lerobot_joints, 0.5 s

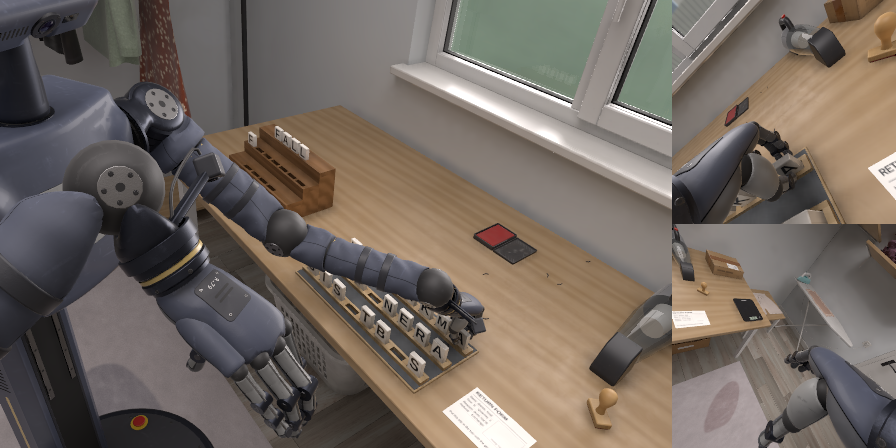R joints 102 50 -68 112 76 -98 58, 513 -203 1225, 0 0 -100, 100 0 0, 96, tips 15 -12 123, 21 106 124, 4 106 125, -13 107 122, -28 104 102. L joints 46 12 -13 45 -20 -69 66, 702 382 803, 4 7 -100, -53 -84 -8, 19, tips 15 -31 124, 24 -64 125, 6 -64 125, -10 -40 66, -21 -40 59. Torso joints 720. Base. Camera 680 -490 1646, -26 78 -58, 93 36 8
{"right_j1.pos": 102.0, "right_j2.pos": 50.4, "right_j3.pos": -67.5, "right_j4.pos": 112.2, "right_j5.pos": 76.5, "right_j6.pos": -98.3, "right_j7.pos": 57.8, "right_grip.pos": 100, "right_thumb_x.pos": 14.9, "right_thumb_y.pos": -12.0, "right_thumb_z.pos": 123.1, "right_index_x.pos": 21.1, "right_index_y.pos": 105.6, "right_index_z.pos": 124.2, "right_middle_x.pos": 3.9, "right_middle_y.pos": 106.3, "right_middle_z.pos": 125.3, "right_ring_x.pos": -12.6, "right_ring_y.pos": 106.7, "right_ring_z.pos": 121.6, "right_little_x.pos": -28.2, "right_little_y.pos": 104.4, "right_little_z.pos": 102.2, "left_j1.pos": 45.9, "left_j2.pos": 11.7, "left_j3.pos": -13.4, "left_j4.pos": 44.7, "left_j5.pos": -19.8, "left_j6.pos": -69.2, "left_j7.pos": 66.2, "left_grip.pos": 19, "left_thumb_x.pos": 15.3, "left_thumb_y.pos": -30.7, "left_thumb_z.pos": 123.9, "left_index_x.pos": 23.9, "left_index_y.pos": -64.5, "left_index_z.pos": 125.4, "left_middle_x.pos": 6.1, "left_middle_y.pos": -64.1, "left_middle_z.pos": 125.2, "left_ring_x.pos": -9.8, "left_ring_y.pos": -40.3, "left_ring_z.pos": 65.9, "left_little_x.pos": -21.0, "left_little_y.pos": -39.6, "left_little_z.pos": 59.2, "t1.pos": 719.8, "forward.pos": 0.0, "left.pos": 0.0, "turn_left.pos": 0.0}

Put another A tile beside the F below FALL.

{"right_j1.pos": 102.0, "right_j2.pos": 50.4, "right_j3.pos": -67.5, "right_j4.pos": 112.2, "right_j5.pos": 76.5, "right_j6.pos": -98.3, "right_j7.pos": 57.8, "right_grip.pos": 100, "right_thumb_x.pos": 14.9, "right_thumb_y.pos": -12.0, "right_thumb_z.pos": 123.1, "right_index_x.pos": 21.1, "right_index_y.pos": 105.6, "right_index_z.pos": 124.3, "right_middle_x.pos": 3.9, "right_middle_y.pos": 106.3, "right_middle_z.pos": 125.3, "right_ring_x.pos": -12.6, "right_ring_y.pos": 106.7, "right_ring_z.pos": 121.6, "right_little_x.pos": -28.2, "right_little_y.pos": 104.3, "right_little_z.pos": 102.2, "left_j1.pos": 45.8, "left_j2.pos": 11.7, "left_j3.pos": -13.4, "left_j4.pos": 44.5, "left_j5.pos": -19.9, "left_j6.pos": -68.9, "left_j7.pos": 66.4, "left_grip.pos": 10, "left_thumb_x.pos": 15.2, "left_thumb_y.pos": -33.2, "left_thumb_z.pos": 124.3, "left_index_x.pos": 23.7, "left_index_y.pos": -58.4, "left_index_z.pos": 125.4, "left_middle_x.pos": 6.1, "left_middle_y.pos": -58.9, "left_middle_z.pos": 125.5, "left_ring_x.pos": -9.9, "left_ring_y.pos": -40.3, "left_ring_z.pos": 66.9, "left_little_x.pos": -20.8, "left_little_y.pos": -39.5, "left_little_z.pos": 59.2, "t1.pos": 719.9, "forward.pos": -0.1, "left.pos": 0.1, "turn_left.pos": 0.0}
